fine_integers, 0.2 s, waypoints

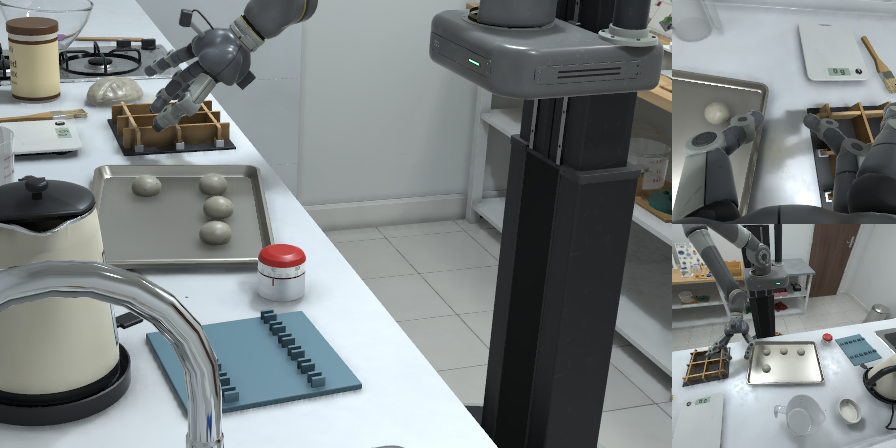R 574 -215 100, 71 -17 -69, -18 -98 6, 54, tips 0 -40 176, 30 125 157, 0 37 178, -30 125 157. Camera 1006 1550 643, -36 -85 -38, -93 38 4
57424,-21460,9967,27702,-2108,11826,5401,0,-3994,17575,3034,12479,15656,0,3736,17791,-3034,12455,15701

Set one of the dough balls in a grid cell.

59273,-16375,9681,27600,-2317,12166,5414,0,-4005,17569,3034,12481,15653,0,3744,17784,-3034,12524,15700
